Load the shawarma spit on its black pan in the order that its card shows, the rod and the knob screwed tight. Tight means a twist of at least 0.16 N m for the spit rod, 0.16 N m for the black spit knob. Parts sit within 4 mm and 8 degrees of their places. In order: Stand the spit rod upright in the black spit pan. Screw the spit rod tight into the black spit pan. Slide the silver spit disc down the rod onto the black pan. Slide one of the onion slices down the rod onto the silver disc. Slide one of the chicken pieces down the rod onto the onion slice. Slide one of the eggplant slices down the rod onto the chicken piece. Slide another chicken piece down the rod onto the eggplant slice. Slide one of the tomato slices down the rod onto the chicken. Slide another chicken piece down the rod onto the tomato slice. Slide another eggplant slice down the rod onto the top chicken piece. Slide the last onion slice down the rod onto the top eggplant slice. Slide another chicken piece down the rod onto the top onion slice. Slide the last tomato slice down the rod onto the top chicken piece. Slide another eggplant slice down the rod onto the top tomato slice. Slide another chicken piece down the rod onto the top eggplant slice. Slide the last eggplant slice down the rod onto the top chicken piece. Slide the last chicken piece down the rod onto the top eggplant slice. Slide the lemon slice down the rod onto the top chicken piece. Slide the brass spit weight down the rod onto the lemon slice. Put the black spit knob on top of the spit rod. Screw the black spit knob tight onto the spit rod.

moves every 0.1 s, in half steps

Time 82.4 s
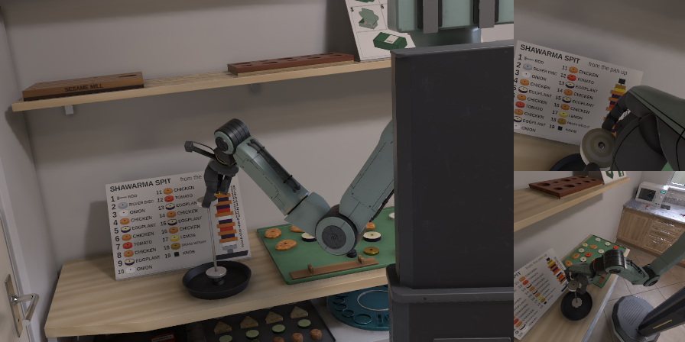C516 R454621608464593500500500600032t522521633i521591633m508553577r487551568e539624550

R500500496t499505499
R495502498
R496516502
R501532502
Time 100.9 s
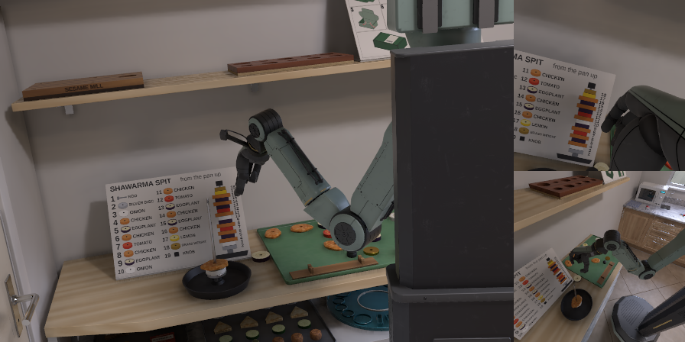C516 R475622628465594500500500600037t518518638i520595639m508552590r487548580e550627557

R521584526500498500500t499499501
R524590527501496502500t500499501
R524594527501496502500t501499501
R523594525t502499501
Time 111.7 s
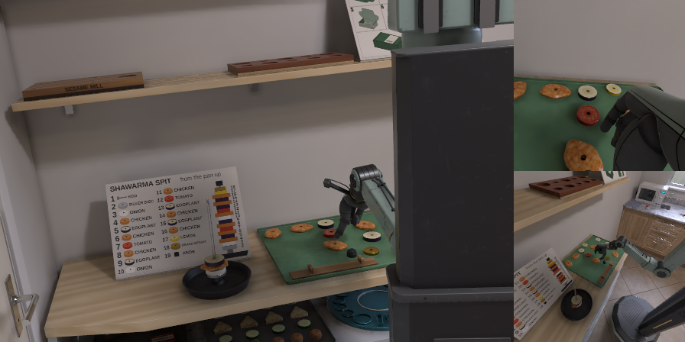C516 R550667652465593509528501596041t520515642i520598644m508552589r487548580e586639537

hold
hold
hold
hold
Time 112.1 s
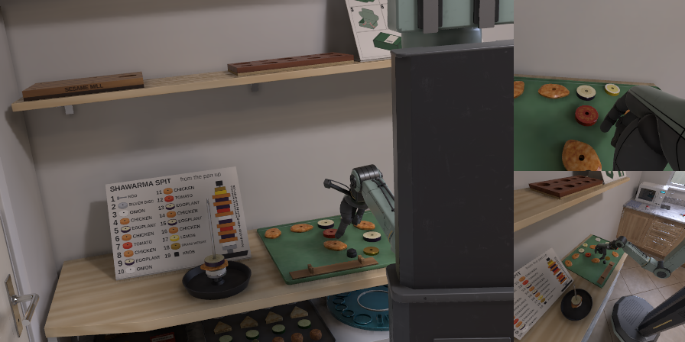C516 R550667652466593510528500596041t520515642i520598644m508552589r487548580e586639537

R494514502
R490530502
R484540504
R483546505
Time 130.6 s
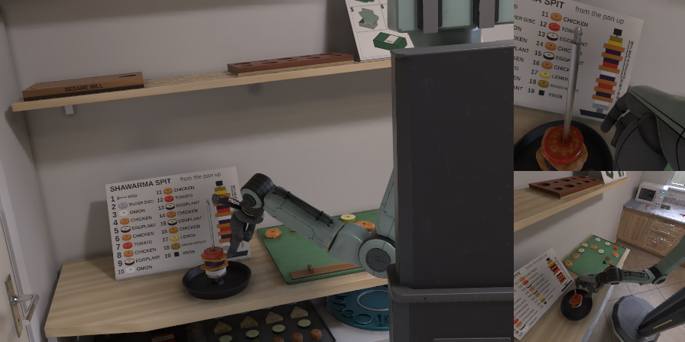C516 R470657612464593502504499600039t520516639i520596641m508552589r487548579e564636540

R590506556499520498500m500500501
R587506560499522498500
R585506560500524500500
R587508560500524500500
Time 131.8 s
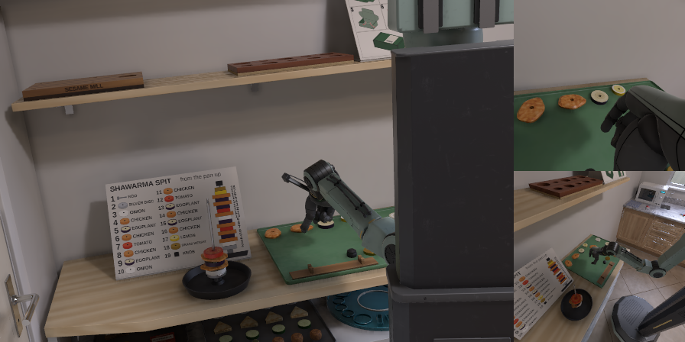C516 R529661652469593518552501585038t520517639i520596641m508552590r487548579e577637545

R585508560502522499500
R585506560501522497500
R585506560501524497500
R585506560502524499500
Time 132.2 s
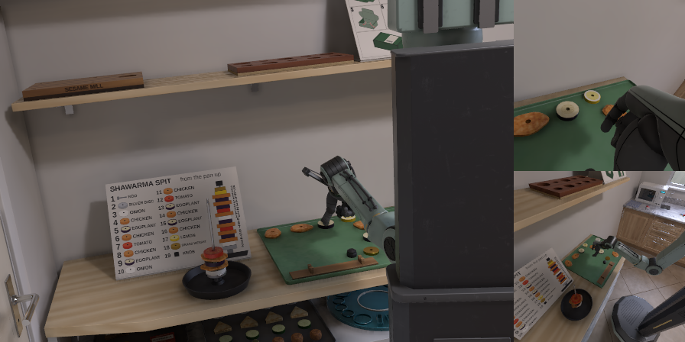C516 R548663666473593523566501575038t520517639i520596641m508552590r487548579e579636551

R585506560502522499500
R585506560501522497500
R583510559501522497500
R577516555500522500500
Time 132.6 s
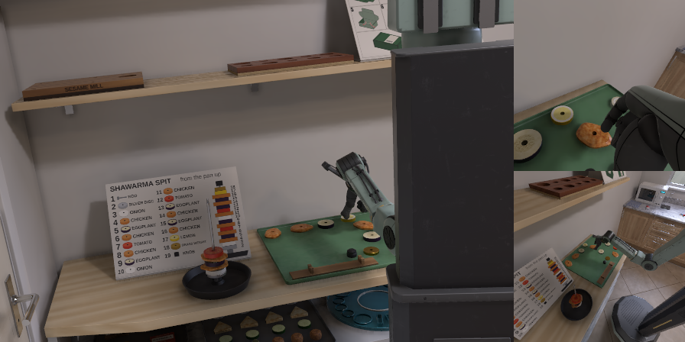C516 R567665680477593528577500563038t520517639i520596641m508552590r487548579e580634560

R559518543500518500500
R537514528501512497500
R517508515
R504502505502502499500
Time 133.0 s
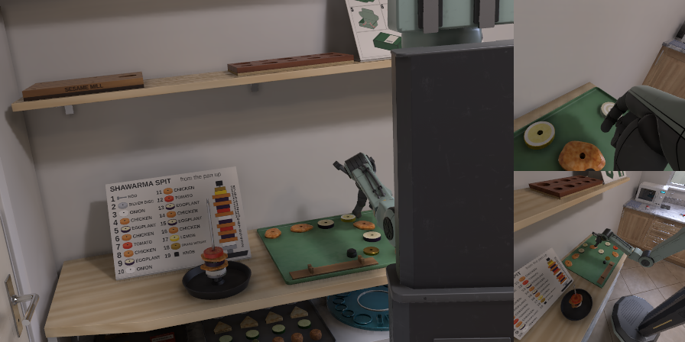C516 R577668687480593529583500556038t520517639i520596641m508552590r487548579e581631566

hold
hold
R495514504
R492528507
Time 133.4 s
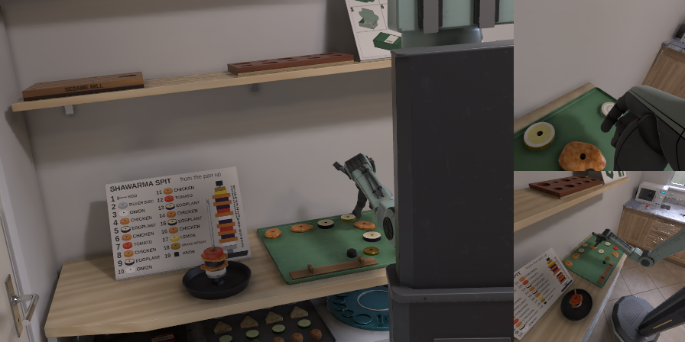C516 R576669687480593530583500556038t520517639i520596641m508552590r487548579e581631566

R490540513
R491546515
R493540514
R493530509t500501497i500498497
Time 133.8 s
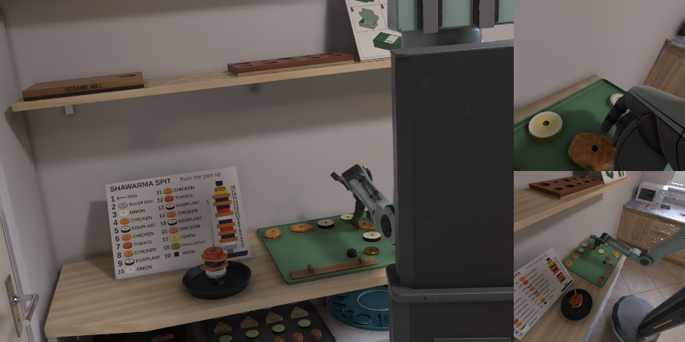C516 R574679690480593530583500556038t520517639i520596641m508552590r487548579e580630568

R496520506t502505492i502495492
R499514503t502505492i502496492
R499510503t502505493i502496493
R499508503t499501502i499499502m500500499
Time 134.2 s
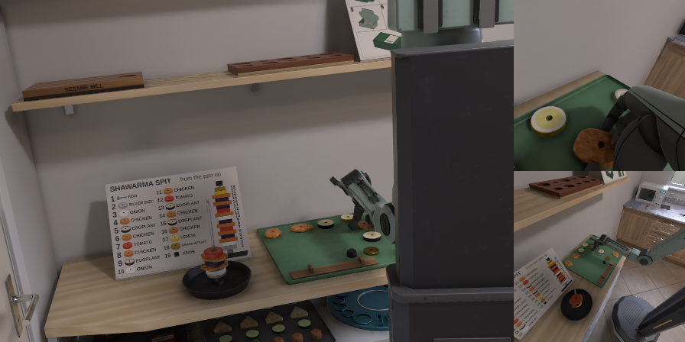C516 R574682691480593530583500556032t522521631i522592632m508552590r487548579e580630569

R498504501t499502504i500496504m500500496r500500497
Rr500500496
R499508498t500504499i501495498m500500496
Rm500500496r500500497
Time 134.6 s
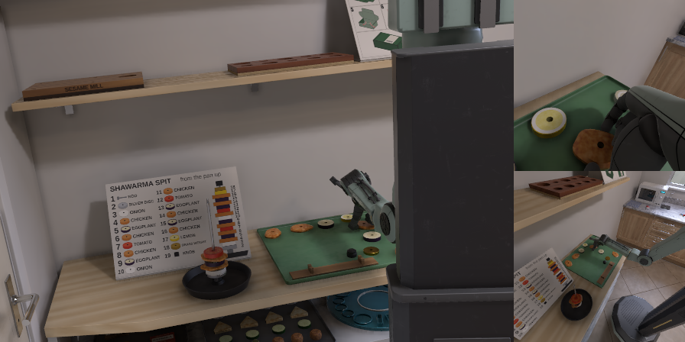C516 R574682691480593530583500556031t521522634i521591636m508552586r487548576e580630570

R500506500m500500496r500500497
R501492497
R501474493m500500496r500500497
R494448485500498500500r500501497
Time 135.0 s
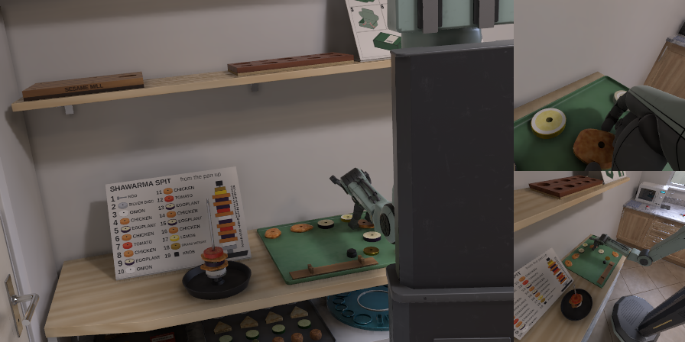C516 R574680691480593530583500555031t521522633i521591634m508552581r487548573e580630569

R479432476500494500500
R457434464500488500500m500501497r500501498
R435444453499484498500
R425450449499482498500r499501498
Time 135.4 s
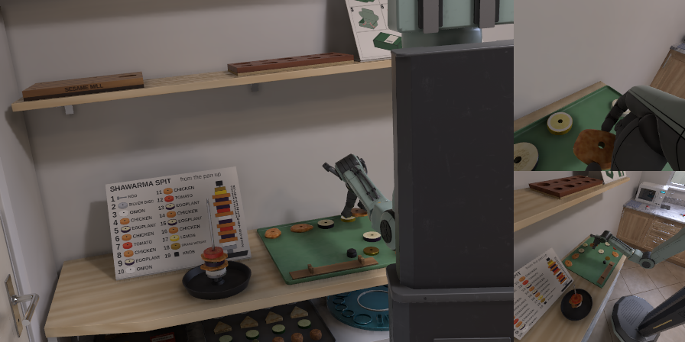C516 R565666683478593529579499562031t521521633i521591634m508553577r487550570e579632563

R421452450498480501500
R420454448498480501500
R420452448498480501500
R420452448498480501500
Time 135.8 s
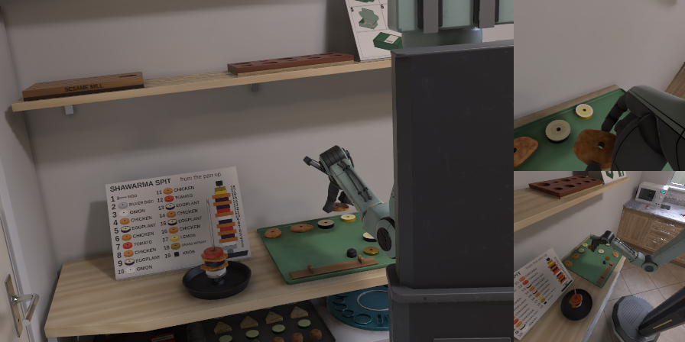C516 R547655671475593525569499572031t521521633i521591634m508553577r486550568e576634558

R420454448498480501500
R420454448499480503500
R422452447499480503500
R422452447498480501500
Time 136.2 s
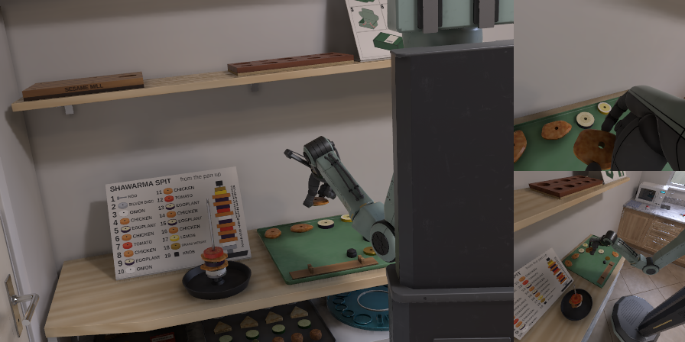C516 R530645659471593521558499582031t521521633i521591634m508553577r486550568e572634555

R420452448498480501500
R420452448498480501500
R420452448500480500500
R421452450500480500500
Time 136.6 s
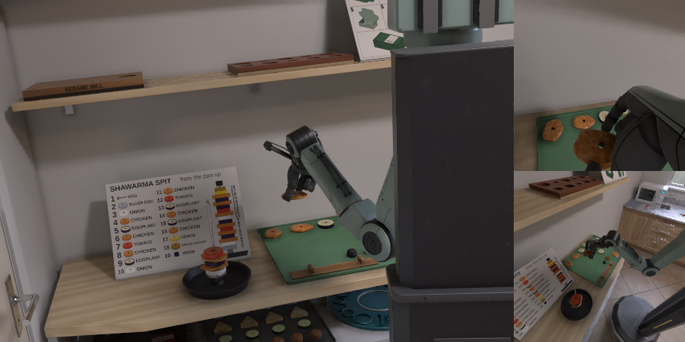C516 R513634647468593517545499589031t521521633i521591634m508553577r486550568e565633555

R420452448498480501500
R420452448498480501500
R420452448498480501500
R420454448498480501500
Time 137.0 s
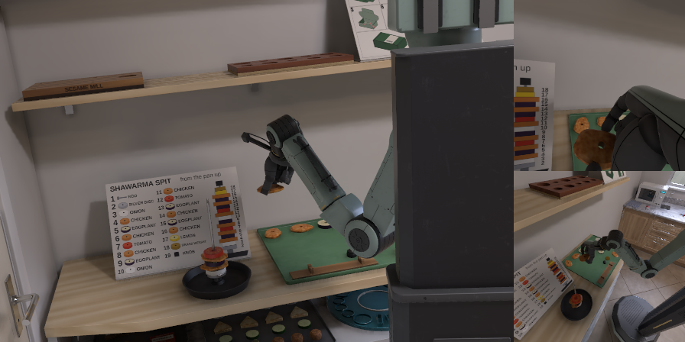C516 R495624636466593512532499595031t521521633i521591634m508553577r486550568e556630556

R420456448498480501500
R420462448498480501500
R418468447498480501500
R415478444498480501500
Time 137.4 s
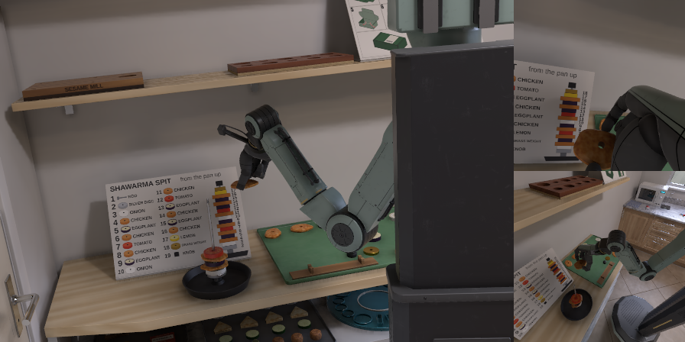C516 R479616625465594507519500598031t521521633i521591634m508553577r486550568e545625556

R416490442501480502500
R419500445501482502500
R428504450498484501500
R445504462498488501500
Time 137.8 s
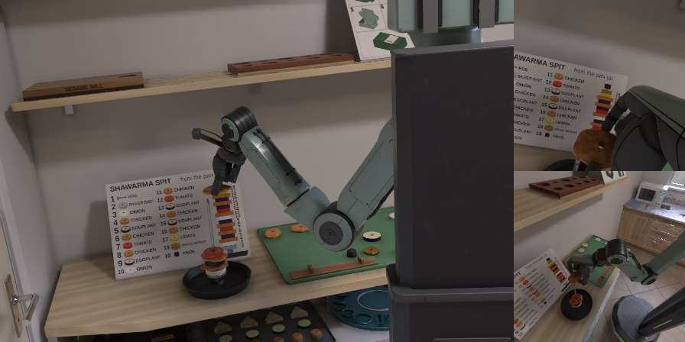C516 R459615611465594501504500600031t521521633i521591634m508553577r486550568e537622552

R467504477501492502500
R485502491
hold
hold
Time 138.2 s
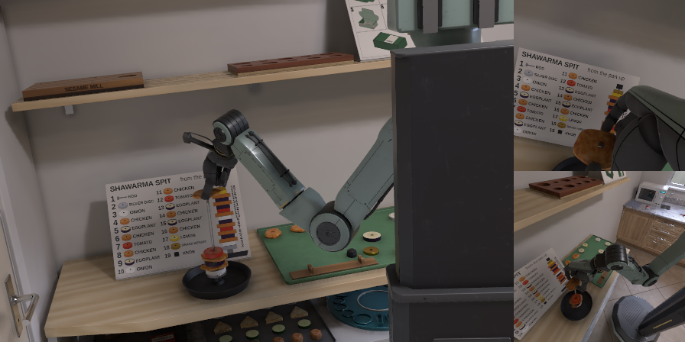C516 R454615608464593500500500600031t521521633i521591634m508553577r486550568e536622551

Rt502504499r500501500
hold
R500504500
R501514502
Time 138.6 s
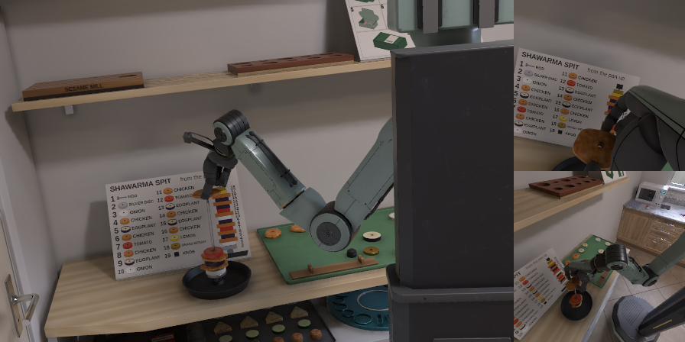C516 R454615608464593500500500600031t522521632i521591634m508553577r486551568e536622550

R501522502
R501528502
R501524502
R501510502
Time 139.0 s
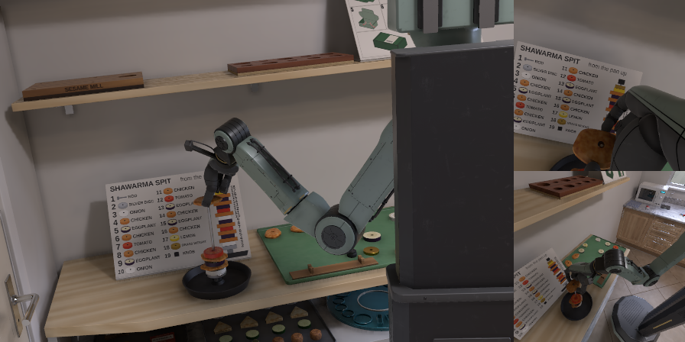C516 R454621608464593500500500600031t522521632i521591634m508553577r486551568e539624550

R503502501
R503502497
hold
R497500497
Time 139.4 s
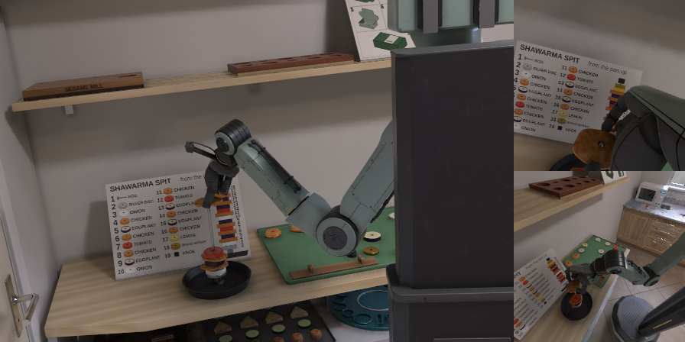C516 R455621608464593500500500600031t522521632i521591634m508553577r486551568e540624549

R495508498
R500518500
R503540501t499504500
R501564502
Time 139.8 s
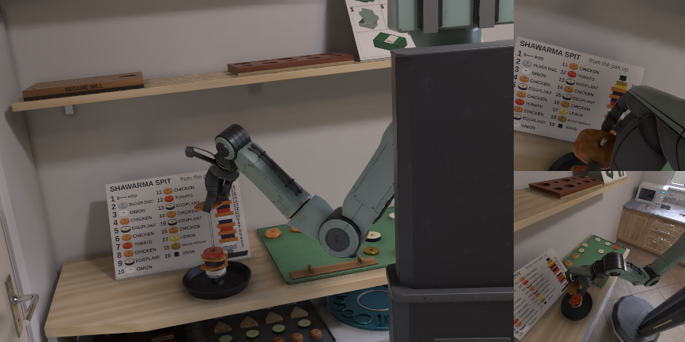C516 R454626608464593500500500600031t522522632i521591634m508553577r486551568e541625548

R500580500
R500588500
R502590499
R502586499
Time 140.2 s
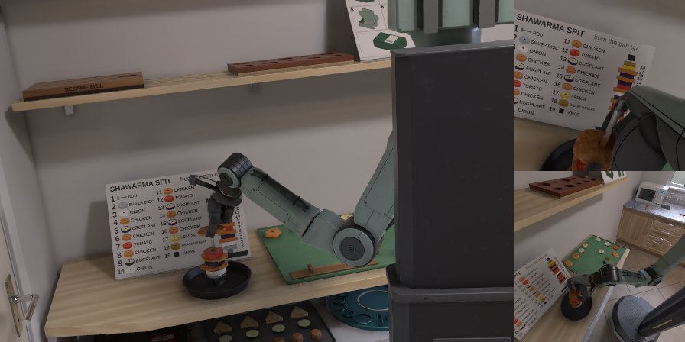C516 R454645608465594500500500600031t521522633i521591634m508553577r486551568e549630545

R500570500
R500546500
R500522500t500502500i500498500
Rt501500500i500499500
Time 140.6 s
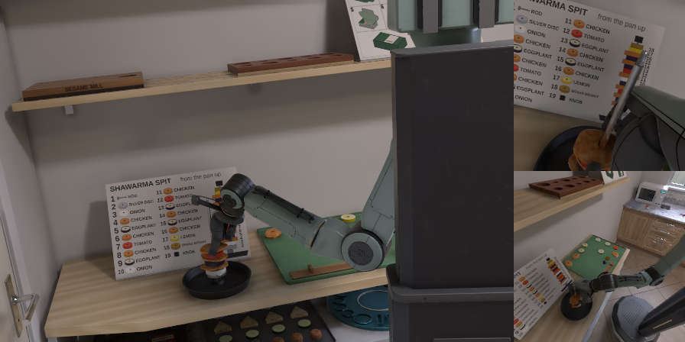C516 R454657608464593500500500600032t521521633i521591634m508553577r486551568e553632543

R502496499t500499501i500500501
R500494500t499499502i500501502
R500494500t497499503i499501503
Rt497499504i499501504
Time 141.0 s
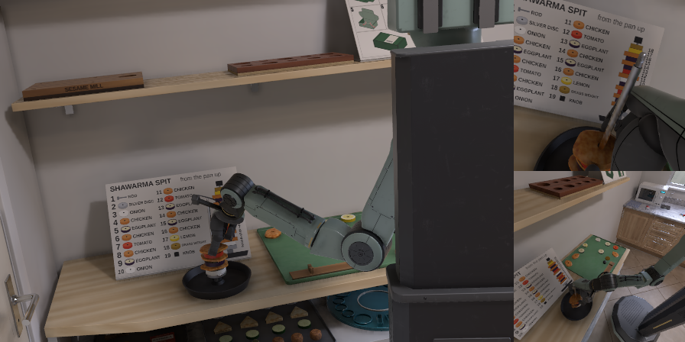C516 R454656608464593500500500600034t520520635i521593636m508553577r486551568e553632543

Rt498496507i499503507
Rt500497506i499503506
Rt501498503i500503503m500499505r500498505
R509500501m500500507r501497507
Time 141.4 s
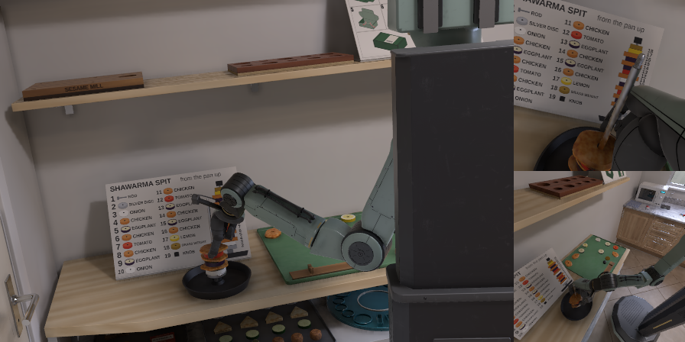C516 R454656608464593500500500600040t518516641i520596643m508553577r486551568e553632543

R523496499t501499500i500501500m500500507r501497508
R547494504m500500507r500499506
R576492512m500499506r500500504
R595496522t500501500i500499500r500501503
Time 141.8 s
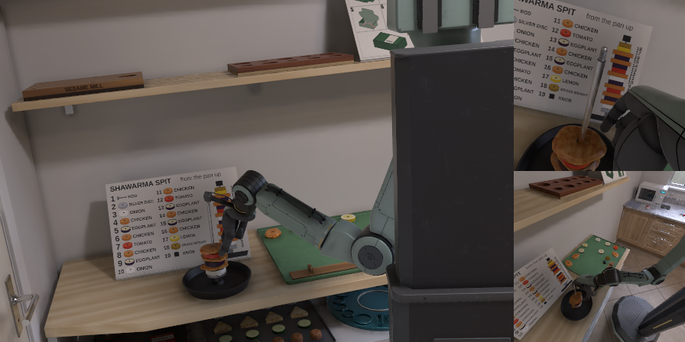C516 R465655609464593501500500600040t520515642i520597643m508552587r486548578e560635541

R601502535t500505499i500495499m499500500r500501499
R600508543t500501500i500499500m499500501r500500501
R598510549t500503500i500497500m500500499r500500499
R598510549t500503500i500497500m500500496r500500496
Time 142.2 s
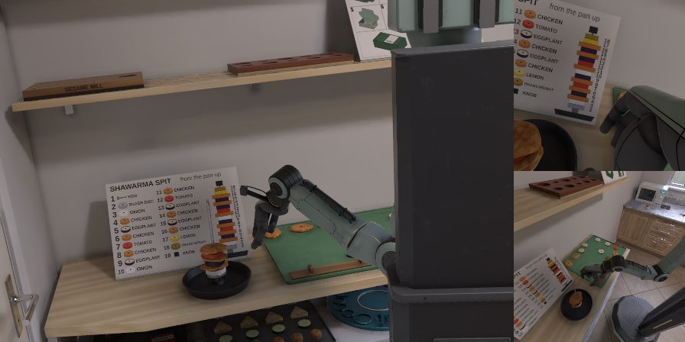C516 R487656618464593500500500600036t520518641i520595643m508552589r487548579e573638539

R598510549r500500496
R598512549m500500496r500500497
R598510549t500496498i500504498m500500505r500500504
R598510549r500500505
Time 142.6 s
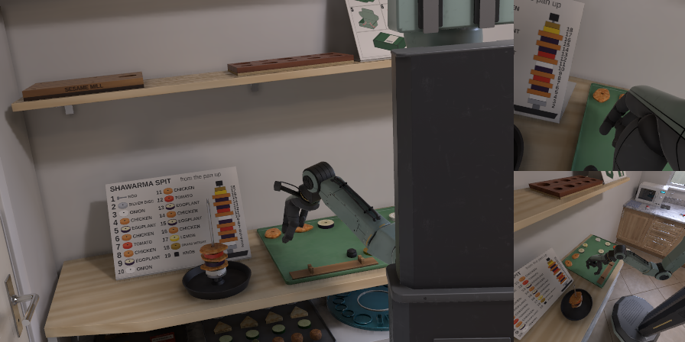C516 R509658629464593500500500600032t520520641i520592642m508552585r487549576e582639536

R598512549i500504499
R598510549t500498500
R598510549
R598510549
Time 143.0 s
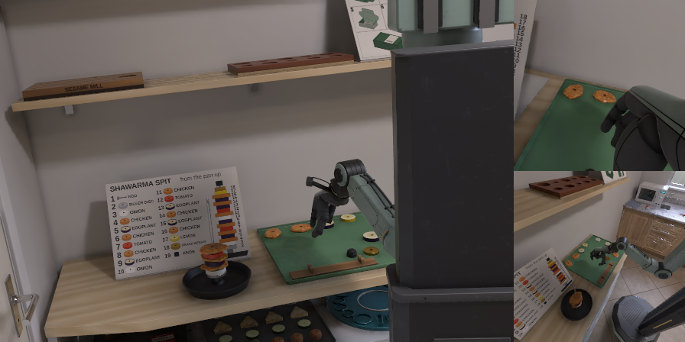C516 R531660640464593500500500600039t520516640i520596641m508552590r487549580e585639536

R598510549
R598510549
R598510549
R598510549
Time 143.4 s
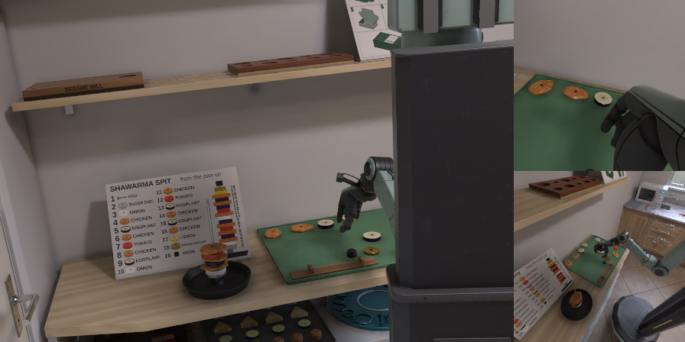C516 R553663651463593500500500600039t520516640i520596641m508552590r487549580e588639540

R598510549
R595512548
R590518545
R573520537
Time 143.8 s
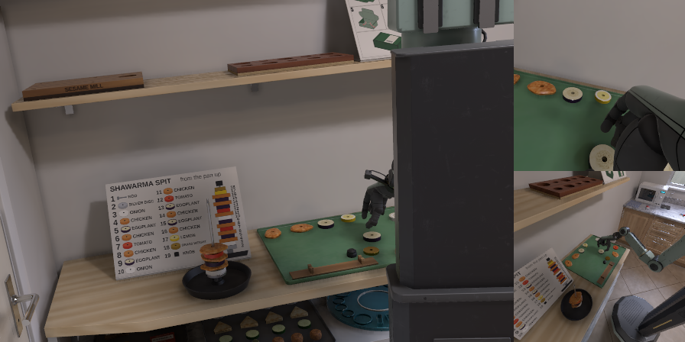C516 R571665661463593500500500600039t520516640i520596641m508552590r487549580e591637550

R548516523
R526510511
R510504504
hold
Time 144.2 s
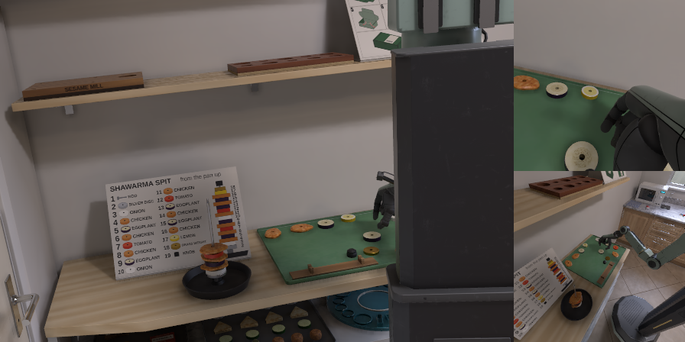C516 R581668666464593500500500600039t520516640i520596641m508552590r487549580e593636553

hold
R494514500
R487528501
R483540501
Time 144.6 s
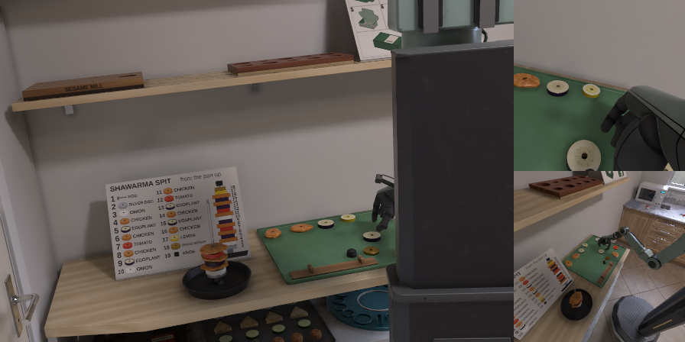C516 R580671666464593500500500600039t520516640i520596641m508552590r487549580e593637552

R480546499
R484544498
R489534500t500502497i500499497
R494520500t501505491i501496492
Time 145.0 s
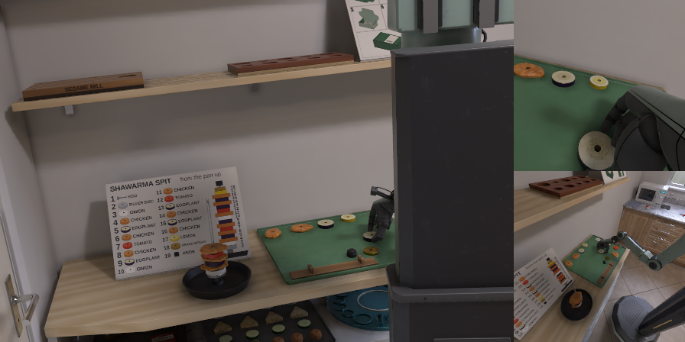C516 R576680666464593500500500600038t520516639i520595640m508552590r487549580e592637551

R496512500i501496492
R496512500t502505493i502496493
R498510501t500501503i500498502m500500499r500500499
Rt500502504i500496504m500499496r500500496
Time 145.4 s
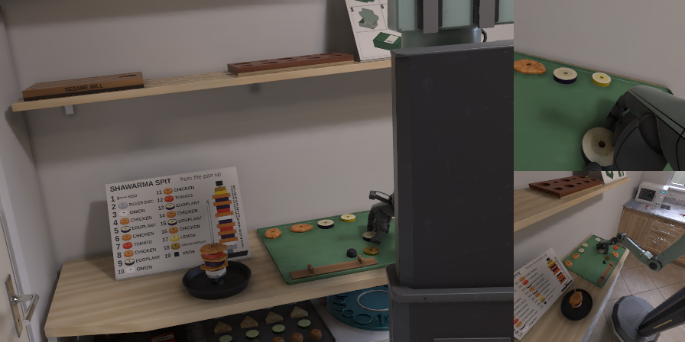C516 R576683666464593500500500600032t522521631i521592632m508552590r487549580e592637550

R499504498t498502505
Rt499504499i501495498m500500496r500500496
Rm500500496r500500497
R497508499m500500496r500500497
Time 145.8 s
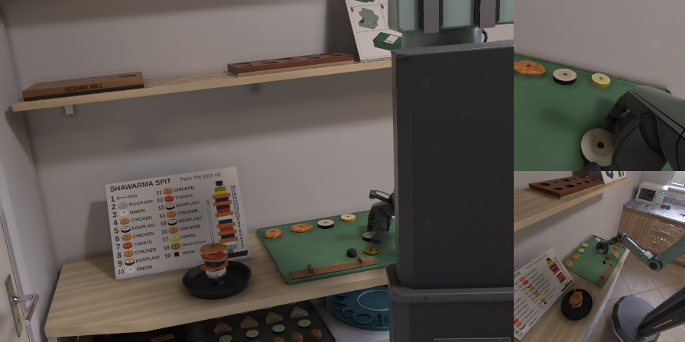C516 R576682666464593500500500600030t522522633i521591634m508552585r487549575e592637550

R502492499m500500496r500500497
R502474499m501500496r500501497
R495448493
R481428486i500497499m500501497r500501497
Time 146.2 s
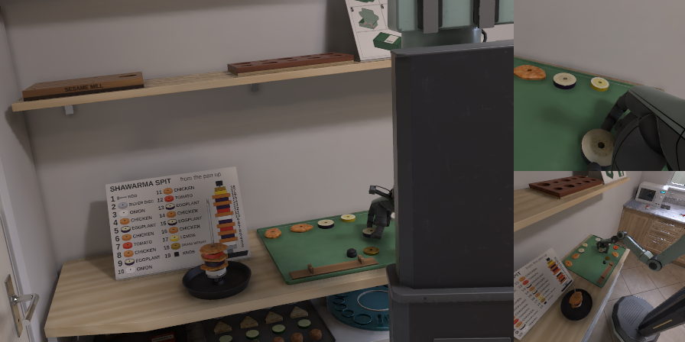C516 R576678666464593500500500600030t520522633i522590634m508552580r487549571e592637550

R453430476
R428440467
R415446461t501503499m500501499r500501499
R412448460
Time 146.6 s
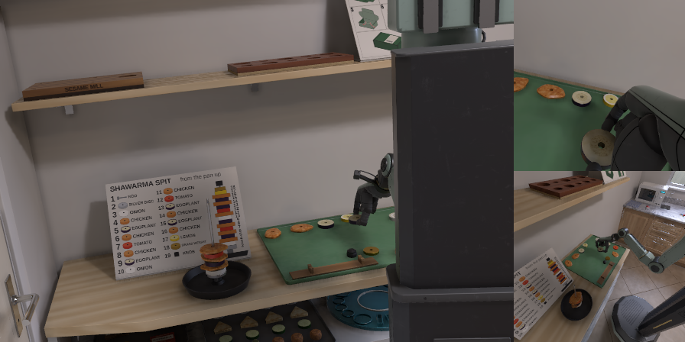C516 R562662658465593501501499600030t521522633i521590633m508553578r487550569e589638546

R415448461
R414448459
R414450459
R415450461
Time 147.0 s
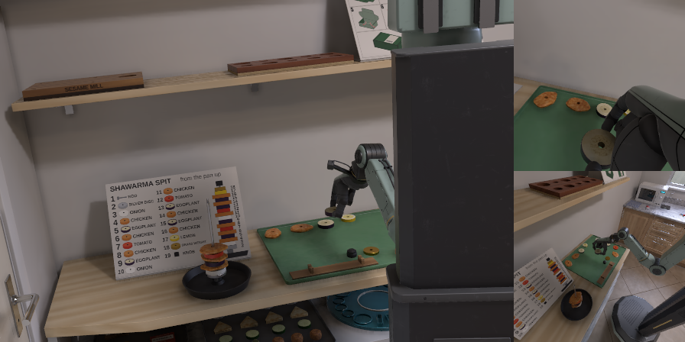C516 R543651649465593501501499600030t521523632i521590633m508554577r487551568e585638544

R415448461498498501500
R415448461
R415450461
R415448461
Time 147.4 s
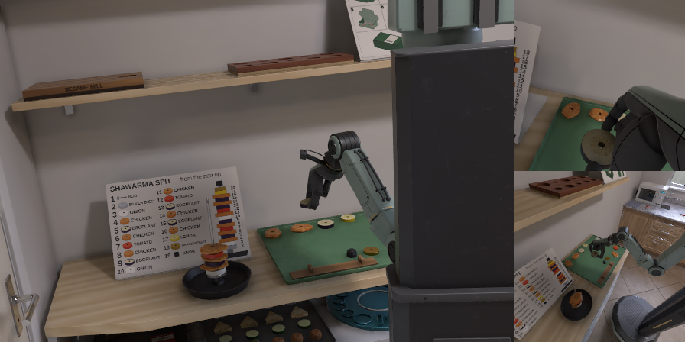C516 R524639640465594501501499600030t521523632i521590633m508554577r487551568e579637547

R415448461
R413448462
R413450462
R415448461
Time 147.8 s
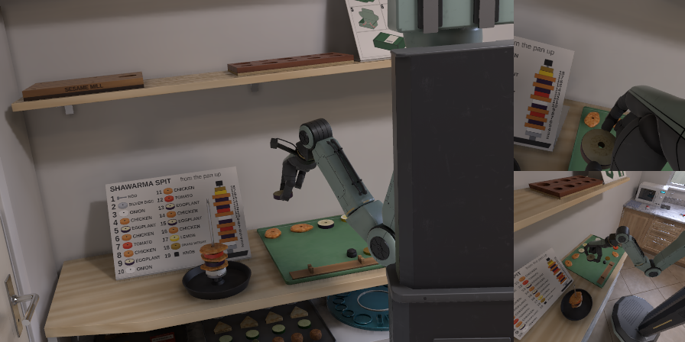C516 R504628632465594501501499600030t521523632i521590633m508554577r487551568e568634552

R416448459
R414452459
R412458460
R409464457
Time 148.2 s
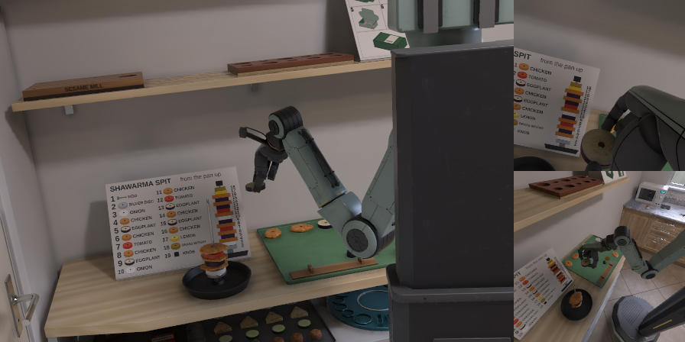C516 R485617622464593500500500600030t521523632i521590633m508554577r487551568e554629555

R406476456
R406488456
R409498457t500503499
R417504461
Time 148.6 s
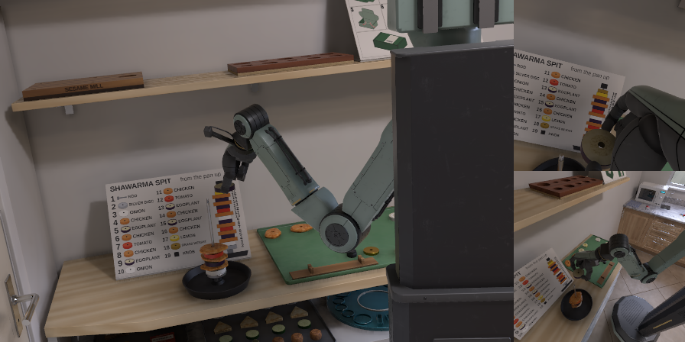C516 R467614614465594500500500600030t521523632i521590633m508554577r487551568e541624553

R438506471
R463502483
R485502491499498503500
hold
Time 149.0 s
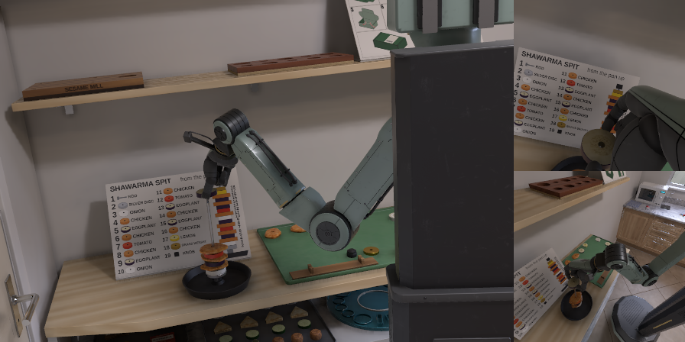C516 R455615608465594500500500600029t521523632i521590633m508554577r487551568e536622551

hold
R501498502
R498502501
R498510501
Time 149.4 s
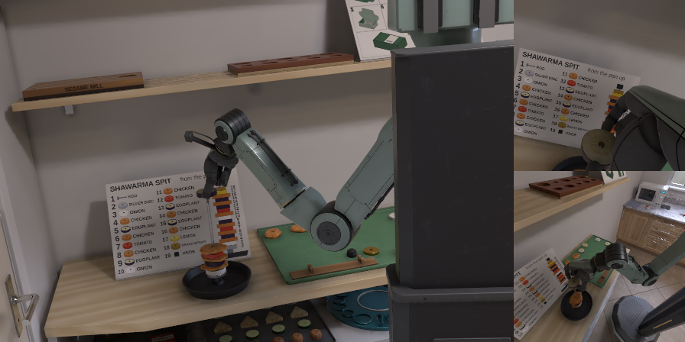C516 R454615608464593499499500600029t521523632i521590633m508554577r487551568e536622551

R498520501
R499526503
R501528502
R501518502
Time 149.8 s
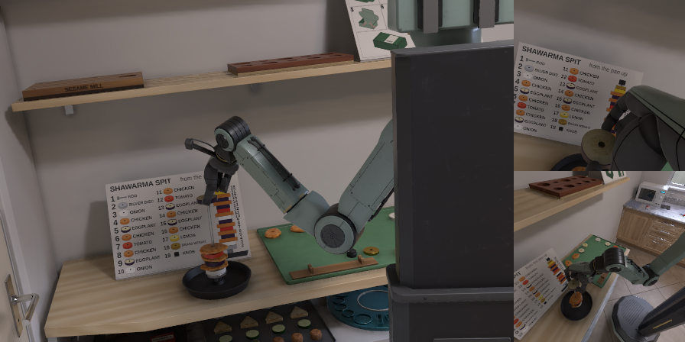C516 R454621608464593499499500600029t521523632i521590633m508554577r487551568e539623550

R501506502
R504502498
R503502497i500497499
R498502496
